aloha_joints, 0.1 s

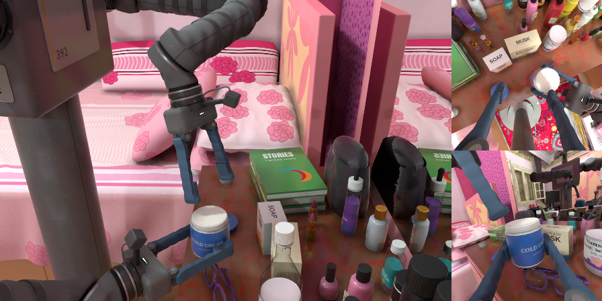R joints 23 62 -84 107 45 46 152, 410 -147 100, 64 77 0, 77 -64 0, 68. L joints 85 10 -100 118 -146 94 61, 392 -86 180, 26 -17 -95, -39 -92 5, 94. Camera 566 -723 598, -19 87 -46, 98 21 -1
[1.478, 0.181, -1.753, 2.059, -2.552, 1.641, 1.062, 0.76, 0.397, 1.081, -1.470, 1.867, 0.781, 0.804, 2.647, 0.55]

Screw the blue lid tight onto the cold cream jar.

[1.441, 0.291, -1.725, 2.078, -2.495, 1.684, 1.137, 0.76, 0.397, 1.081, -1.469, 1.868, 0.783, 0.803, 2.646, 0.47]
